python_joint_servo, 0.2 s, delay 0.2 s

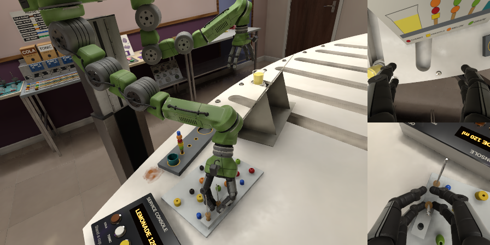R joints -6 37 19 30 116 100 -33, 670 -267 49, 11 -53 -84, -98 -21 0, 4, tips 19 -11 146, 18 10 145, -18 12 146, -18 -13 147. L joints 34 -6 94 31 75 -165 115, 448 442 241, 0 0 -100, -28 -96 0, 126, tips 18 74 147, 18 -74 147, -18 -74 147, -18 74 147. Torso joints 832. Base. Camera 881 -604 595, -55 65 -52, 80 58 -14
right.servo_j([-0.113, 0.642, 0.334, 0.526, 2.024, 1.753, -0.584])
right.gripper.move(0.004)
right.move_thumb(0.019, -0.011, 0.146)
right.move_index(0.018, 0.010, 0.145)
right.move_middle(-0.018, 0.012, 0.146)
right.move_ring(-0.018, -0.013, 0.147)
left.servo_j([0.590, -0.102, 1.634, 0.537, 1.316, -2.882, 2.014])
left.gripper.move(0.126)
left.move_thumb(0.018, 0.074, 0.147)
left.move_index(0.018, -0.074, 0.147)
left.move_middle(-0.018, -0.074, 0.147)
left.move_ring(-0.018, 0.074, 0.147)
torso.move(0.832)
base.move(0.000, 0.000, 0.000)

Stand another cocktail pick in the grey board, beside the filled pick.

right.servo_j([-0.125, 0.558, 0.468, 0.577, 1.969, 1.878, -0.687])
right.gripper.move(0.008)
right.move_thumb(0.019, -0.012, 0.147)
right.move_index(0.018, 0.012, 0.146)
right.move_ring(-0.018, -0.012, 0.147)
left.servo_j([0.591, -0.104, 1.636, 0.537, 1.317, -2.882, 2.013])
